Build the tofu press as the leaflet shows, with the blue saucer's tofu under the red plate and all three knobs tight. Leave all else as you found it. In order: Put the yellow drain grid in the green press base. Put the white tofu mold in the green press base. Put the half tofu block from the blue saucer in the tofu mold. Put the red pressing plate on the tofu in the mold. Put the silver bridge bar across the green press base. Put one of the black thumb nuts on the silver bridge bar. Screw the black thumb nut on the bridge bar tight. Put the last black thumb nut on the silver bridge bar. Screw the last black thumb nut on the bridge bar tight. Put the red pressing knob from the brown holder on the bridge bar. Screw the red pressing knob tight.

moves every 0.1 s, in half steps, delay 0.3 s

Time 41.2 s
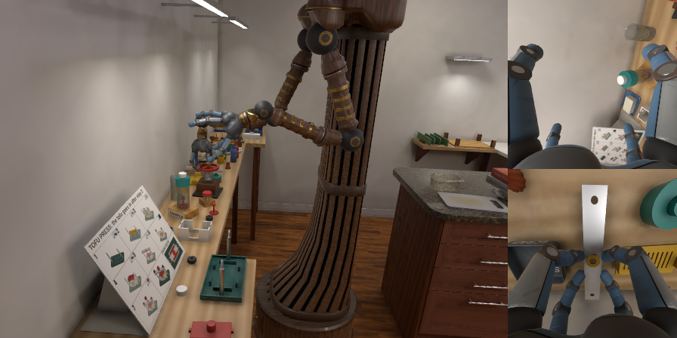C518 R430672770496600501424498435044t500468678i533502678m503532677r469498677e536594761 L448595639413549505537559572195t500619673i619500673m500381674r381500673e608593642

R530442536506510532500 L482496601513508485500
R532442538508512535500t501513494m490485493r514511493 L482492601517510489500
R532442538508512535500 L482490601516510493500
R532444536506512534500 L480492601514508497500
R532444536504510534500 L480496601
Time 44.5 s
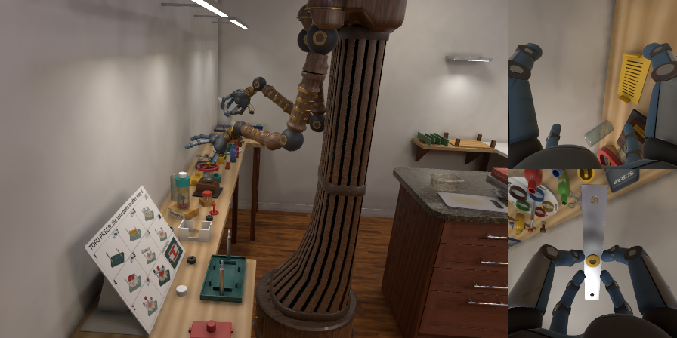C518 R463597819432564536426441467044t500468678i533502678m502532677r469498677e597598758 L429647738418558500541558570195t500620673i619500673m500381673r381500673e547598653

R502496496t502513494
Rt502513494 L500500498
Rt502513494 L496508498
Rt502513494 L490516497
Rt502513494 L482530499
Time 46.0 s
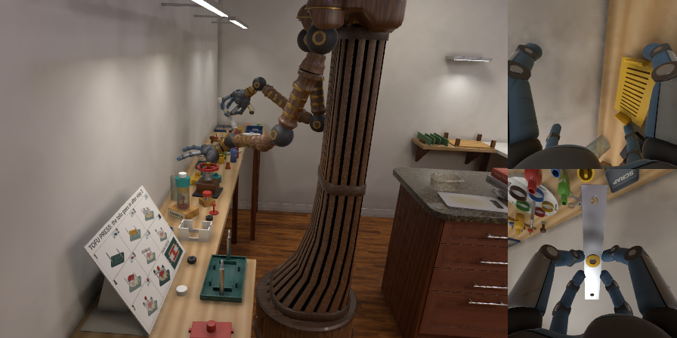C518 R463597819432564536426441467044t500468678i533502678m502532677r469498677e597598758 L417664738418558500541558570195t500620673i619500673m500381673r381500673e536594658

Rt502513494
Rt502513494 Lt500495503i498500502m500504502r503500502
Rt502513494 Lt500490506i492500505m500509505r509500505
Rt502513494 Lt500487505i488500505m500513505r512500505
Rt502513494 Lt500501500i497500501m500502501r502500501
Rt502513494 Lt500499500i494500502m500505502r506500502
Rt502513494 Lt500493502i488500504m500511503r513501504
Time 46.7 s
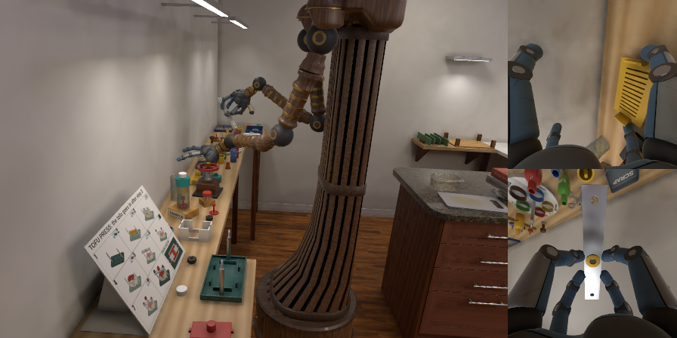C518 R463597819432564536426441467044t500468678i533502678m502532677r469498677e597598758 L417664738418558500541558570195t500611678i613500677m500389678r388500677e536594658

Rt502513494 Lt500489503i482500505m500517505r518500505
Rt502513494 Lr515502505
Rt502513494 Lt500484504i485500503m500515503r521506505
Rt502513494 Lt500486504i492500502m500508502r516509504
Rt502513494 Lt500489503i499500500m500501500r512511503
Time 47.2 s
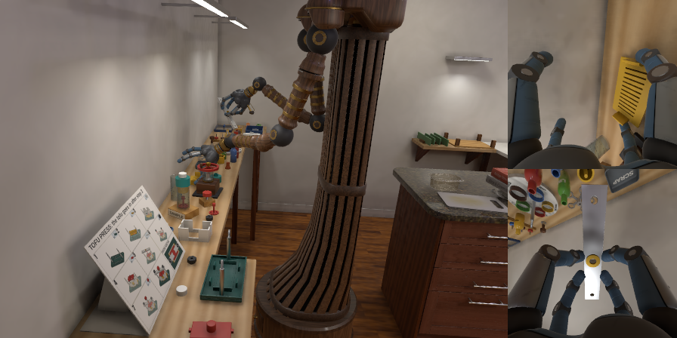C518 R463597819432564536426441467044t500468678i533502678m502532677r469498677e597598758 L417664738418558500541558570186t500608678i597500681m500403682r394495679e536594658

Rt502513494 Lt500494502i508500498m500492498r506512502
Rt502513494 L502492498t500496501i511500497m500489497r505510501
Rt502513494 L502482498t500496501i510500498m500490498r505508502
Rt502513494 L502470496t500496501i507500498m500493498r505506501
Rt502513494 L502462496t500496501i505500499m500495499
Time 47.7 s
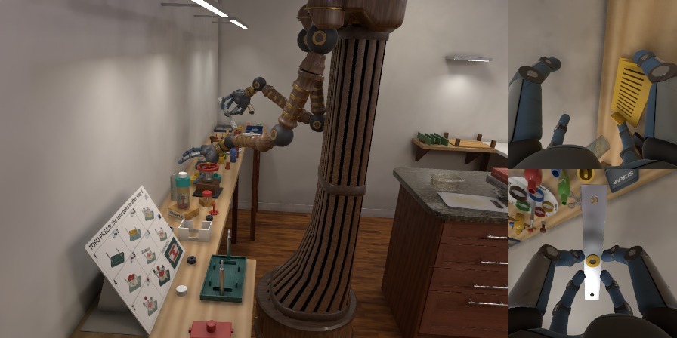C518 R463597819432564536426441467044t500468678i533502678m502532677r469498677e597598758 L417664738418558500541558570181t500607679i593500682m500407682r393495679e536594658

Rt502513494 L502458498t500497501i504500499r505505502
Rt502513494 L500458498t500497501m500497499r505504502
Rt502513494 L500468498t500497501i502500499
Rt502513494 L500478496
Rt502513494
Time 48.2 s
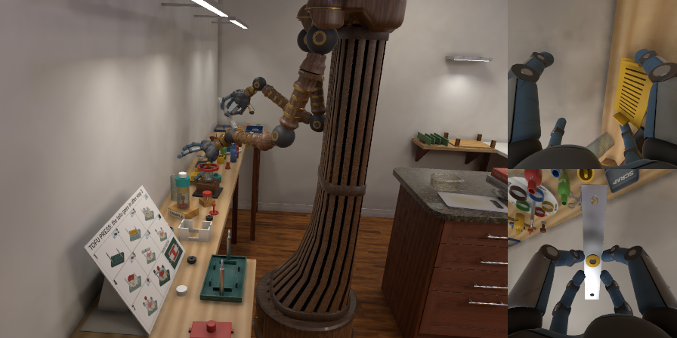C518 R463597818432564536427441467044t500468678i533502678m502532677r469498677e597598758 L417655738418558501541558570193t500609678i603500680m500397680r390498678e538595657

Rt502513494 L502496498t500495502i499500501m500502501r507503503
Rt502513494 Li498500501
Rt502513494 Lr508504503
Rt502513494 L502494498t500492502i494500501m500506501r513505503
Rt502513494 L502486498t500489503i489500503m500511502r517505504
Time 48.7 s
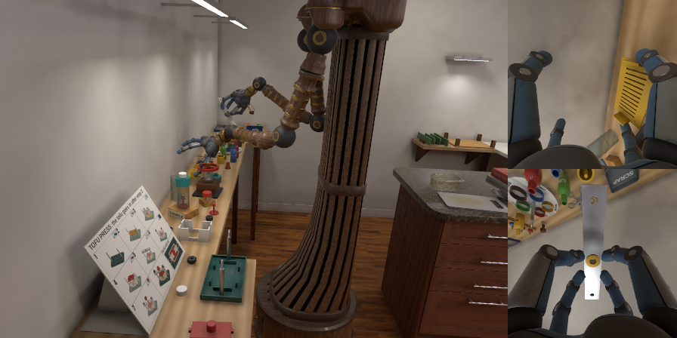C518 R463597819432564536426441467044t500468678i533502678m502532677r469498677e597598758 L417652738418558500541558570193t500609678i604500680m500396680r390498678e538595656

Rt502513494 L502474496t500488503
Rt502513494 L502456496i493500502r515508504
Rt502513494 L502440498m500503501
Rt502513494 L502424498
Rt502513494 L502412496
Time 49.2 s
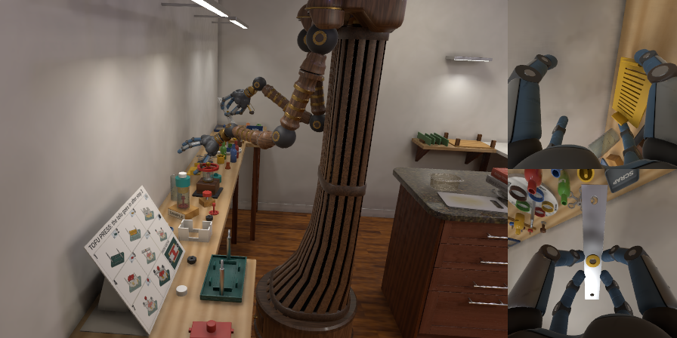C518 R463597819432564536426441467044t500468678i533502678m502532677r469498677e597598758 L417648738418558500541558570180t500607679i593500683m500407682r394495679e539596656

Rt502513494 L504408492
Rt502513494 L507408484
Rt502513494 L510412471r515511504
Rt502513494 L514414457
Rt502513494 L519418443
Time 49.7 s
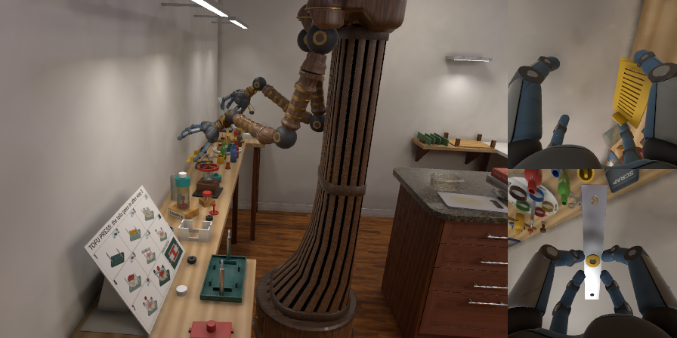C518 R463597819432564536426441467044t500468678i533502678m502532677r469498677e597598758 L418626737419558501542558570178t500607679i591500683m500409683r393495679e540596655

Rt502513494 L522424431
Rt502513494 L525432421
Rt502513494 L527442415
Rt502513494 L529456412
Rt502513494 L529468406
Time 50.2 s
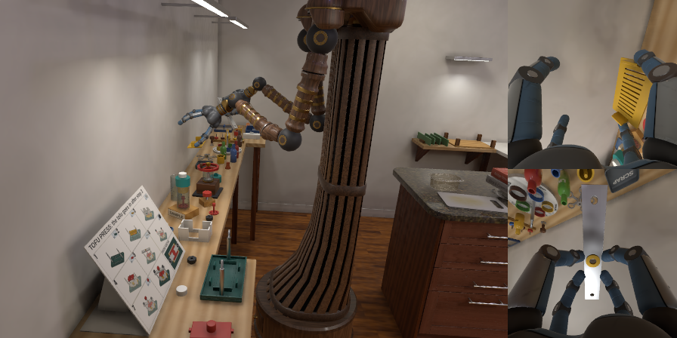C518 R463597818432564536427441467044t500468678i533502678m502532677r469498677e597598758 L422604723419558501542557570178t500607679i591500683m500409683r393495679e549598650

Rt502513494 L534480400
Rt502513494 L534488396
Rt502513494 L534492394
Rt502513494 L534496396
Rt502513494 L534500396
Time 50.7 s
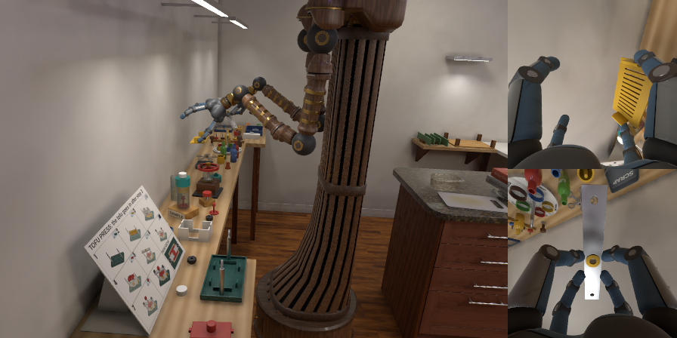C518 R463597819432564536427441467044t500468678i533502678m502532677r469498677e597598758 L430595698418558501542557570178t500607679i591500683m500409683r393495679e567601644

Rt502513494 L534502396e576492500
Rt502513494 L534504398
Rt502513494 L534506398
Rt502513494 L536506398
Rt502513494 L536502396
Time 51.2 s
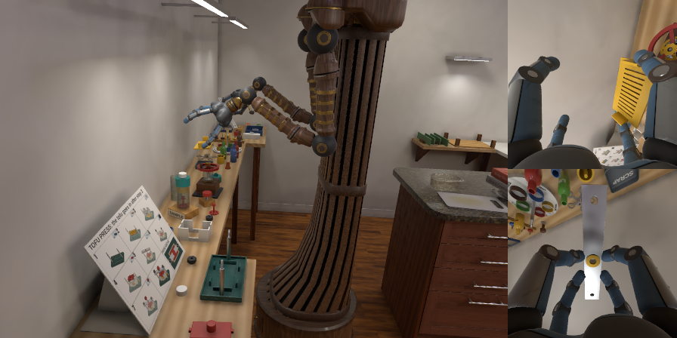C518 R463597818432564536427441467044t500468678i533502678m502532677r469498677e597598758 L440595667418558501542558570178t500607679i591500683m500409683r393495679e589599643

Rt502513494 L534498398
Rt502513494 L532494400
Rt502513494 L529492412
Rt502513494 L526490425
Rt502513494 L519492447
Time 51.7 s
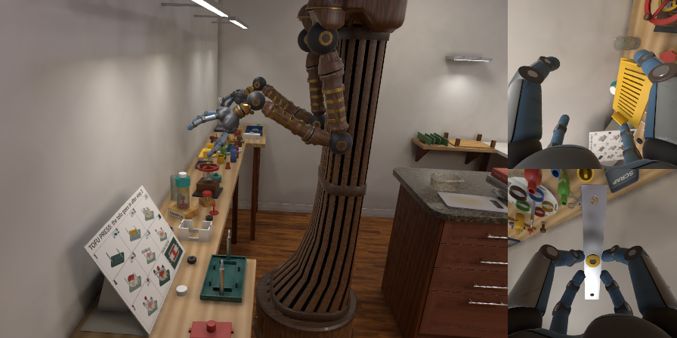C518 R463597818432564536427441467044t500468678i533502678m502532677r469498677e597598758 L449595640418558501541558570178t500607679i591500683m500409683r393495679e602595642

Rt502513494 L512494467
Rt502513494 L507496482
Rt502513494
Rt502513494
Rt502513494
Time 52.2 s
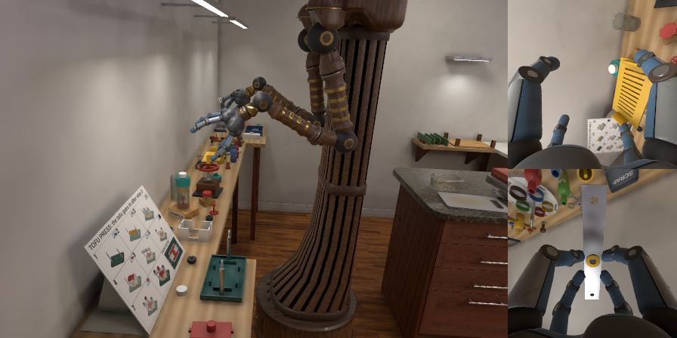C518 R463597818432564536426441467044t500468678i533502678m502532677r469498677e597598758 L453594627418558501541558570178t500607679i591500683m500409683r393495679e604595642

Rt502513494
Rt502513494
Rt502513494 L502500500
Rt502513494 L504500502
Rt502513494
Rt502513494
Rt502513494
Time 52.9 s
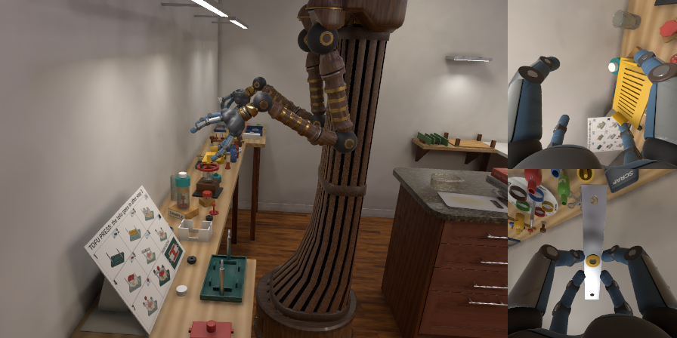C518 R463597818432564536426441467044t500468678i533502678m502532677r469498677e597598758 L453594627418558500541558570178t500607679i591500683m500409683r393495679e605595642

Rt502513494
Rt502513494 B500502500
Rt502513494 B500507500
Rt502513494 B500515500
Rt502513494 B499524500
Rt502513494 B499533499
Rt502513494 B499540499
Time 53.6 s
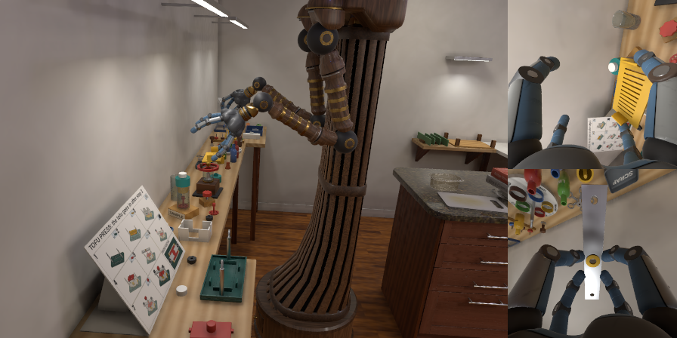C518 R463597817432564536426441467044t500468678i533502678m502532677r469498677e597598755 L453593626418558500541558570178t500607679i591500683m500409683r393495679e605595639

Rt502513494 B499546500
Rt502513494 B499551500
Rt502513494 B499555499
Rt502513494 B498559499
Rt502513494 B498562499
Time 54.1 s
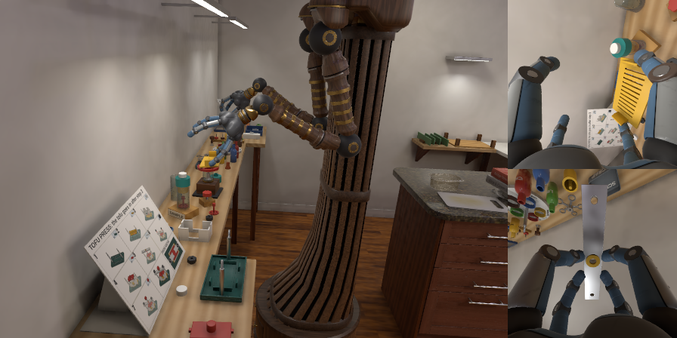C518 R462597795432564536427441467044t500468678i533502678m502532677r469498677e596598732 L452594604418558500541558570178t500607679i591500683m500409683r393495679e604595617

Rt502513494 B499564499
Rt502513494 B499565499
Rt502513494 L500500496 B498564500
Rt502513494 B498562500
Rt502513494 B499560499
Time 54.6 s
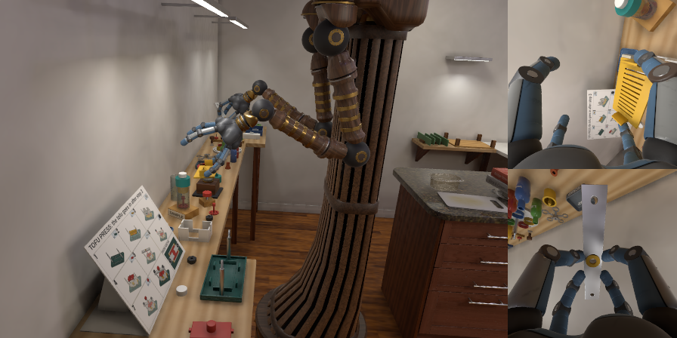C518 R462597763432564536426441467044t500468678i533502678m502532677r469498677e596598698 L451593572418558501541558570178t500607679i591500683m500409683r393495679e603595582

Rt502513494 B499557499
Rt502513494 B499552499
Rt502513494 B499546500
Rt502513494 B499540500
Rt502513494 B499533500
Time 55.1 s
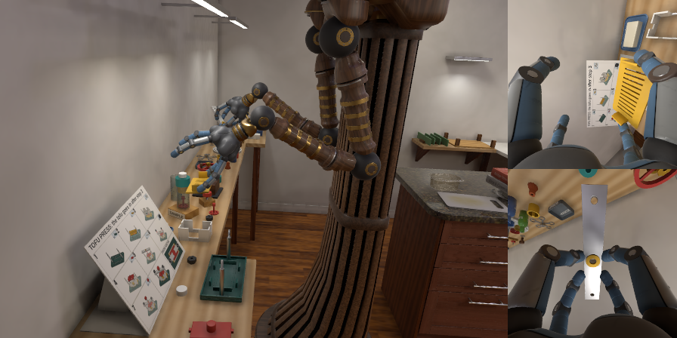C518 R461597729432564537426441467044t500468678i533502678m502532677r469498677e595598666 L450594538418558501542558570178t500607679i591500683m500409683r393495679e602595550

Rt502513494 B499525499
Rt502513494 B500517499
Rt502513494 B500509500
Rt502513494
Rt502513494
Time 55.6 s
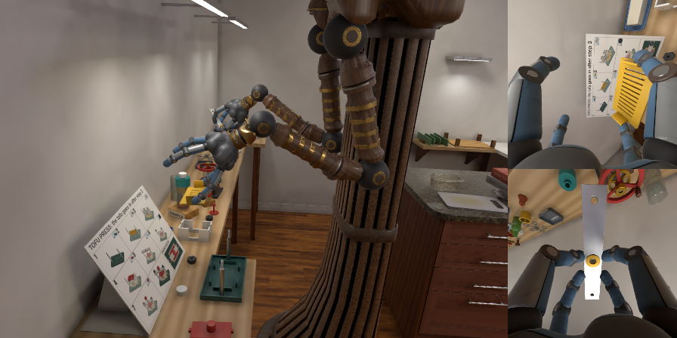C518 R461596711433564537426441468044t500468678i533502678m502532677r469498677e595598649 L449594520418558501542558570178t500607679i591500683m500409683r393495679e601595534

Rt502513494
Rt502513494
Rt502513494
Rt502513494
Rt502513494
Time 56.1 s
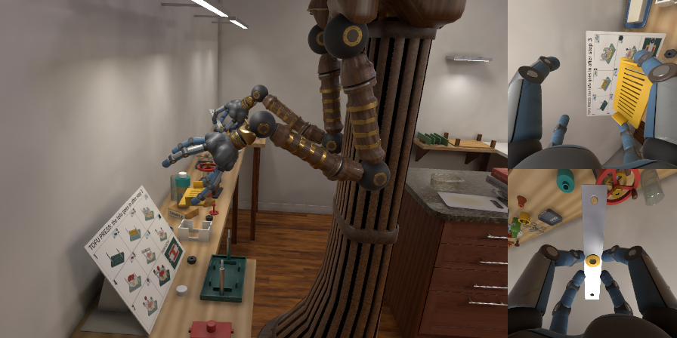C518 R461597711433564537426441468044t500468678i533502678m502532677r469498677e595598649 L449594520418558501542558570178t500607679i591500683m500409683r393495679e601595533

Rt502513494
Rt502513494
Rt502513494
Rt502513494 L508502498
Rt502513494 L516510497
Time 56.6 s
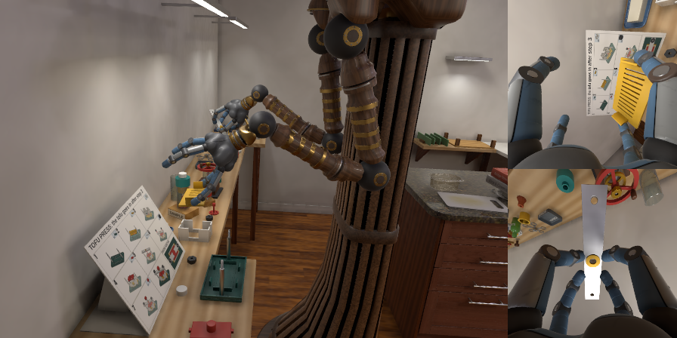C518 R461597710433564537426441468044t500468678i533502678m502532677r469498677e595598649 L449594519418558501542558570178t500607679i591500683m500409683r393495679e601595533

Rt502513494 L526524493500500502500
Rt502513494 L541538490
Rt502513494 L557550487502502504500
Rt502513494 L569560485
Rt502513494 L573568483502502504500
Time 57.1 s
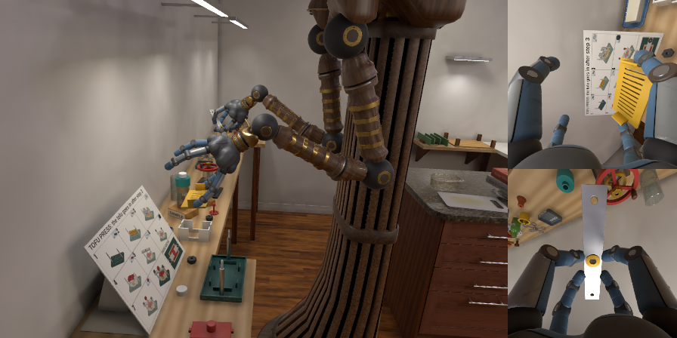C518 R461597710433564537426441468044t500468678i533502678m502532677r469498677e595598649 L454599518418557501541558570178t500607679i591500683m500409683r393495679e610591534

Rt502513494 L575572484500502504500
Rt502513494 L575572484500502504500
Rt502513494 L575572484502502504500
Rt502513494 L569572483502502504500
Rt502513494 L561570485502502504500
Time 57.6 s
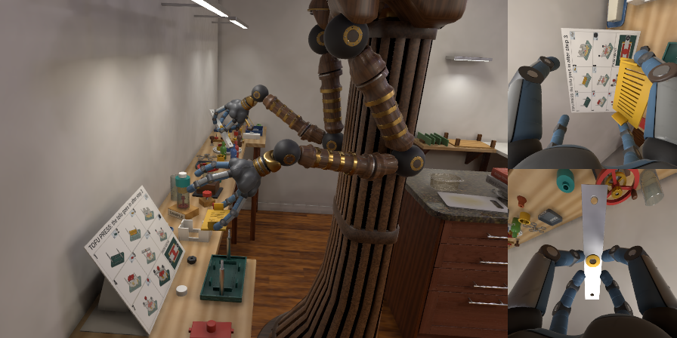C518 R461597710432564537426441468044t500468678i533502678m502532677r469498677e594598649 L471615514416554503541559570178t500607679i591500683m500409683r393495679e634577532

Rt502513494 L543568488
Rt502513494 L518568493
Rt502513494 L494566496500500500500
Rt502513494 L474564501
Rt502513494 L464558502
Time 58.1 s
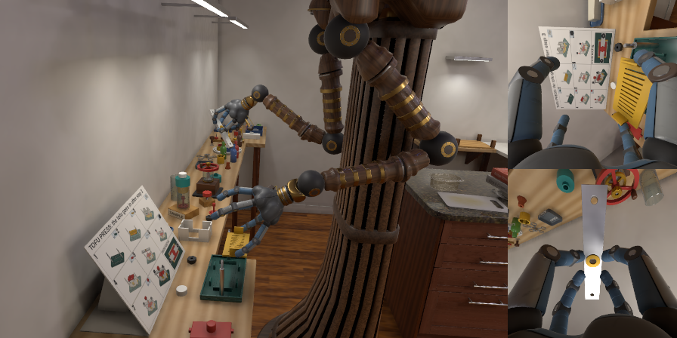C518 R461596710432564537426441468044t500468678i533502678m502532677r469498677e594598649 L486635511414551505540559570178t500607679i591500683m500409683r393495679e644567519

Rt502513494 L466550502
Rt502513494 L474536503
Rt502513494 L484524501
Rt502513494 L492514500
Rt502513494 L498504500
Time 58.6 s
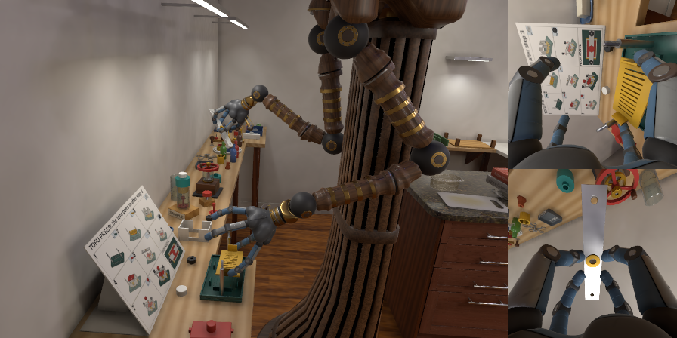C518 R461597710433564537426441468044t500468678i533502678m502532677r469498677e594598649 L479651511414551505540559570178t500607679i591500683m500409683r393495679e634576516

Rt502513494
Rt502513494
Rt502513494
Rt502513494 L502500500
Rt502513494 L502504500
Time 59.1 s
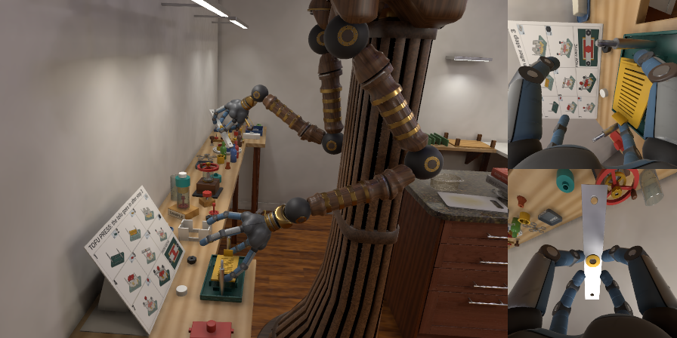C518 R461597710433564537426441468044t500468678i533502678m502532677r469498677e594598649 L477653511414551505540559570178t500607679i591500683m500409683r393495679e633577517

Rt502513494 L500508500
Rt502513494 L500514500
Rt502513494 L500518500
Rt502513494 L500522500
Rt502513494 L500520500
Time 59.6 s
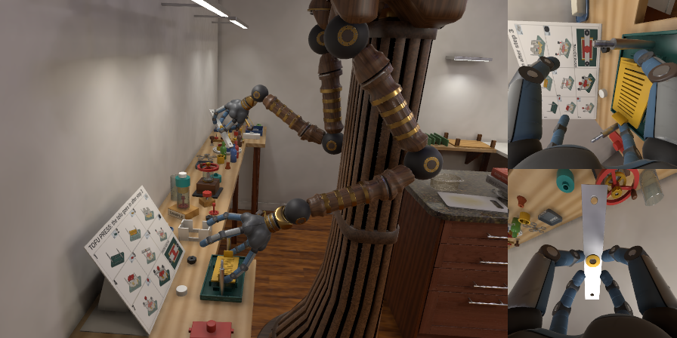C518 R461597710433564537426441468044t500468678i533502678m502532677r469498677e594598649 L477655511414551505540559570178t500607679i591500683m500409683r393495679e632577516

Rt502513494 L502516500
Rt502513494 L502512498
Rt502513494
Rt502513494 L502504500
Rt502513494
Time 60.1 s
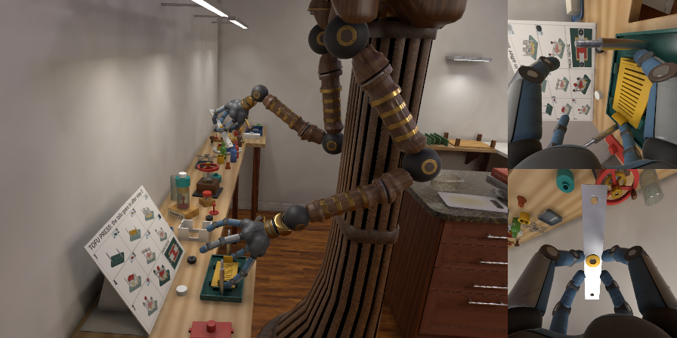C518 R461597710432564537426441468044t500468678i533502678m502532677r469498677e594598649 L477660511414551505540559570178t500607679i591500683m500409683r394495679e630578514

Rt502513494
Rt502513494
Rt502513494
Rt502513494 Lt500496501r507504502
Rt502513494 Lt500501500r500501500
Rt502513494 L502504498498500502500i501500500m500499500r499501500
Rt502513494 Lt500502500i502500500m500498500r498501500
Rt502513494 Lt500503500i503500501m500497501r498501501
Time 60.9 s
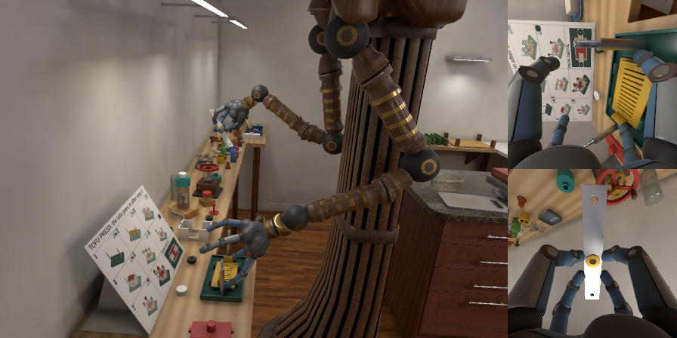C518 R461597710433564537426441468044t500468678i533502678m502532677r469498677e594598649 L477660511415552505540559570177t500606679i591500683m500409683r393493679e630579514

Rt502513494 Lt500504500i504500501m500496501r498502500
Rt502513494 Lt500510497i513500496m500487497r491505496
Rt502513494 Lt500515493i521500491m500480492r484506491
Rt502513494 Lt500518491m500481492r483506490
Rt502513494 Lt500516490i512500494m500487494r486507491
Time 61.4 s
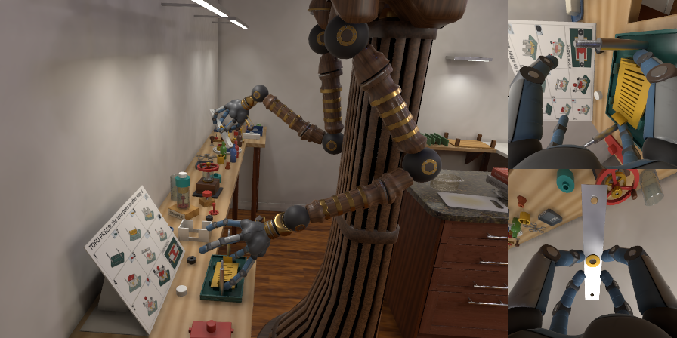C518 R461597710432564537426441468044t500468678i533502678m502532677r469498677e594598649 L477660511414551505540559571186t500608680i598500683m500402683r390493678e630578514

Rt502513494 Lt500510493i506500497r493506494
Rt502513494 L502500500t500498500m500497498r495505496
Rt502513494 Lt500494504
Rt502513494 Lt500493505m500499499r497503499
Rt502513494 L502502500502500500500t500497502r497501499
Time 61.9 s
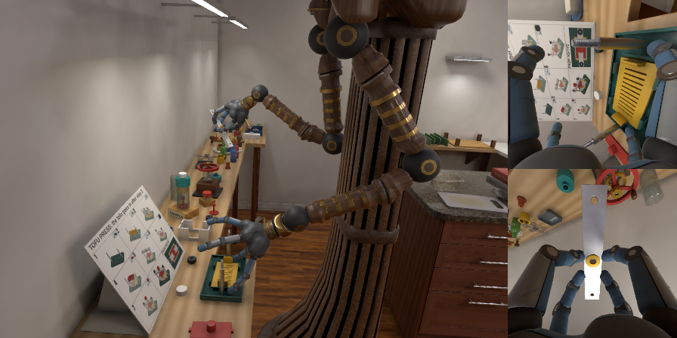C518 R461597710433564537426441468044t500468678i533502678m502532677r469498677e594598649 L476661511414551505540560570195t500627669i617500674m500383675r375500668e630579514

Rt502513494 Lr503500503
Rt502513494 Lr505500504
Rt502513494 L502500498r505500504
Rt502513494 L502496498r502500501
Rt502513494 L502496500t500495502i495500502m500505502r505501502
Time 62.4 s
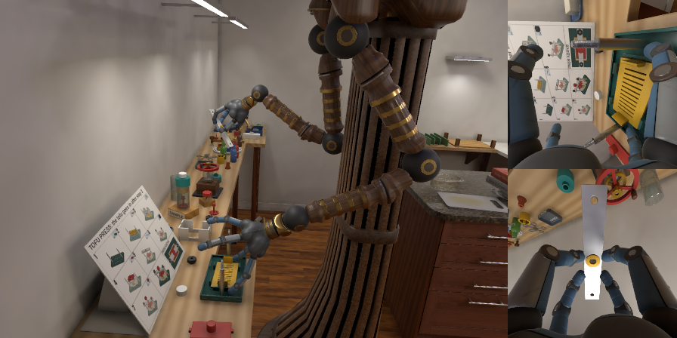C518 R461597710432564537426441468044t500468678i533502678m502532677r469498677e594598649 L477661511414551505540560569195t500621673i618500674m500382674r375500669e630579515

Rt502513494 L502494500t500491503i490500504m500510504r509501503
Rt502513494 L504494500t500491504i488500505m500512505r513501505
Rt502513494 L504494500i491500503
Rt502513494 Lt500496502i497500501m500503501r511501506
Rt502513494 L502496502t500500501i503500499m500498499r504501503
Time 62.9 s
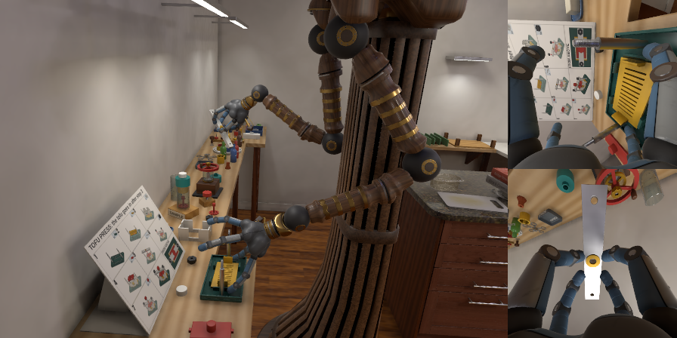C518 R461597710433564537426441468044t500468678i533502678m502532677r469498677e594598649 L477660511414551505540559570195t500616674i611500677m500388676r380499672e631578514

Rt502513494 Lt500505498i511500496m500490496r495502499
Rt502513494 Lt500507497i512500495m500488495r490501496
Rt502513494
Rt502513494 L502500498r492501496
Rt502513494 Lr495501498
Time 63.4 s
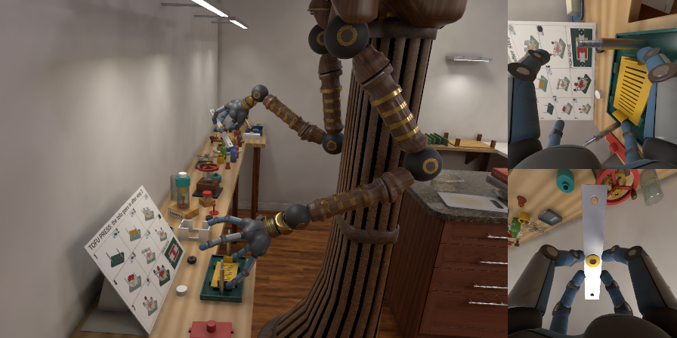C518 R461597710433564537426441468044t500468678i533502678m502532677r469498677e594598649 L477659511414551505540560570195t500615676i612500676m500388676r388499676e631578514

Rt502513494
Rt502513494
Rt502513494 Lr502501501
Rt502513494 L504494500t500494504i497500503m500504503r509500505
Rt502513494 L510486500
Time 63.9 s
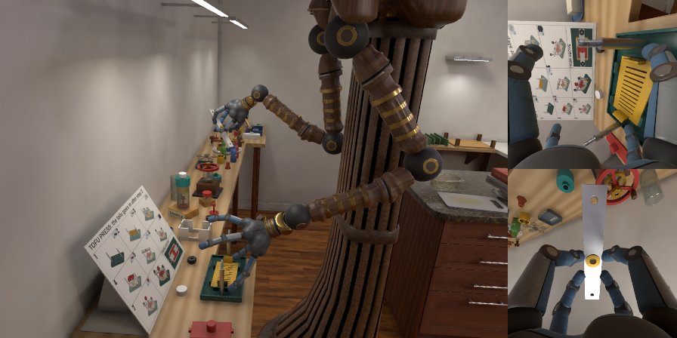C518 R461597710433564537426441468044t500468678i533502678m502532677r469498677e594598649 L477659511414551505540560570195t500619674i618500674m500382673r378500672e631578514

Rt502513494 L520474499i495500503m500505503r508500504
Rt502513494 L530462497t500500499i496500501m500503501
Rt502513494 L534448502500500498500t500496501i491500503m500507503r508500503
Rt502513494 L532434510500500496500t500502498i499500500m500501500r501500500
Rt502513494 L517426523498500490500t500498501i494500503m500505503r505500502e527482557
Rt502513494 L498424536497500484500t500501500i502500500m500498500r497500499
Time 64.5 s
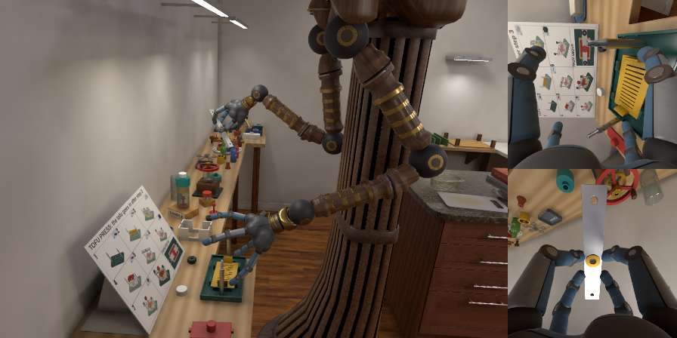C518 R461597710433564537426441468044t500468678i533502678m502532677r469498677e594598649 L482652511414552505540559570195t500613677i613500677m500387677r388500677e638573517

Rt502513494 L480426549497500480500
Rt502513494 L463430560497502478500m500498499e459536568
Rt502513494 L453442568499502482500e447544525
Rt502513494 L448456574503502486500e442546503
Rt502513494 L448470576506504490500e438544493
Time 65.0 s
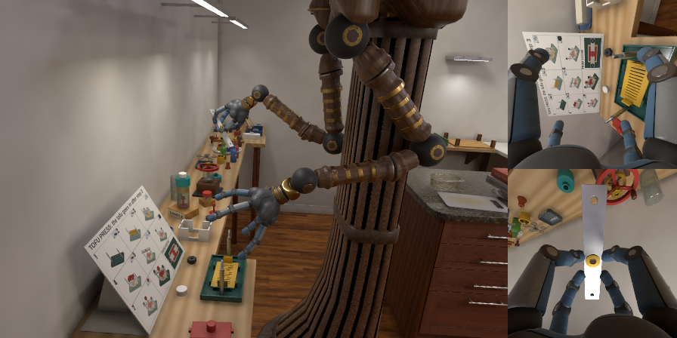C518 R461597710432564537426441468044t500468678i533502678m502532677r469498677e595598649 L483633520422563504548555569195t500612677i611500678m500388678r389500678e637574537

Rt502513494 L452482574508506492500e436542491
Rt502513494 L459492568512508491500e434542493
Rt502513494 L463494558517510487500
Rt502513494 L468498546521512483500
Rt502513494 L474502537525512479500
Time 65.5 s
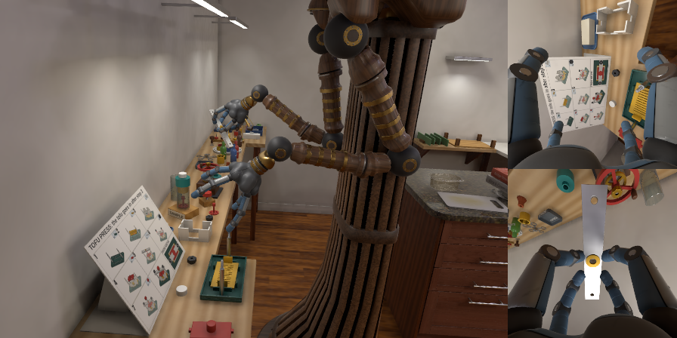C518 R461597710433564537426441468044t500468678i533502678m502532677r469498677e594598649 L470625541430571509556546569195t500612677i611500678m500388678r388500678e621586537

Rt502513494 L478504531525512477500
Rt502513494 L479502529525514477500
Rt502513494 L479504529525514477500
Rt502513494 L479504529525514479500
Rt502513494 L477504529525512479500
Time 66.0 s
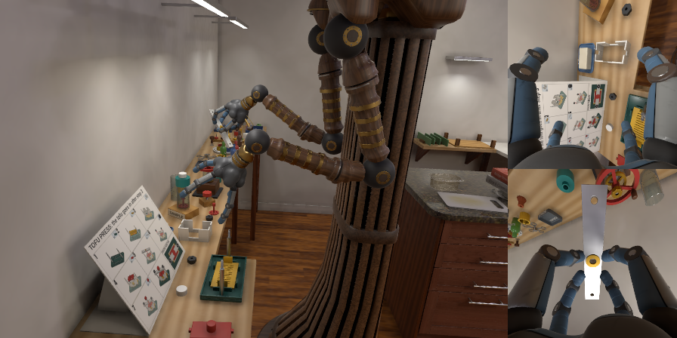C518 R461597710433564537426441468044t500468678i533502678m502532677r469498677e594598649 L462625553446578530569521570195t500613677i611500678m500388678r388500678e599595534

Rt502513494 L477506529525512477500
Rt502513494 L478514531525512477500
Rt502513494 L478522531525512477500
Rt502513494 L479528529523514477500
Rt502513494 L479536529523514475500
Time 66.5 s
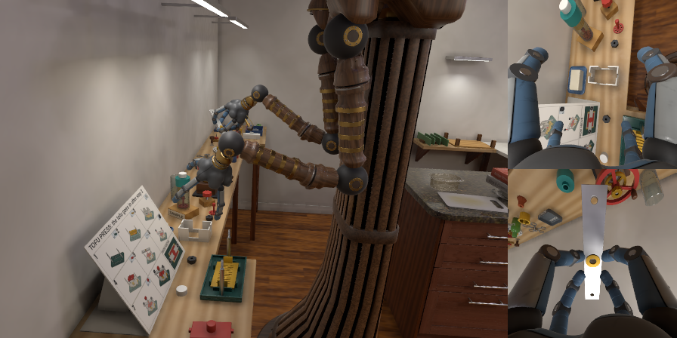C518 R461597710433564537426441468044t500468678i533502678m502532677r469498677e595598649 L456627563467577554578490562195t500613677i612500678m500388678r388500678e578600532

Rt502513494 L479542529521512475500
Rt502513494 L479544529521512477500
Rt502513494 L481540527521510479500
Rt502513494 L485534523517510481500
Rt502513494 L489526519513508487500
